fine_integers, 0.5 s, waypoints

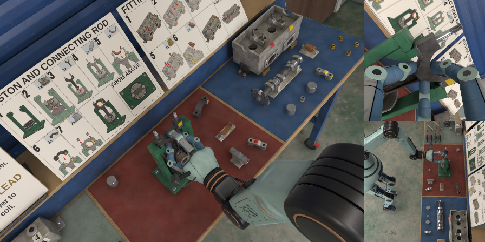R 638 0 199, 100 -6 0, -6 -86 50, 22, tips 0 -20 145, 15 9 145, -16 10 146. Base. Camera 269 166 863, 49 -27 -83, -69 -71 -17
63786,24,19922,19204,4502,18842,2186,0,-2021,14517,1517,899,14530,-1637,956,14601,0,0,0

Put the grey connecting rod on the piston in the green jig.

63863,7,18800,19326,4523,18760,710,0,326,13166,-1212,-702,12624,1738,-707,12100,4,-1,-1
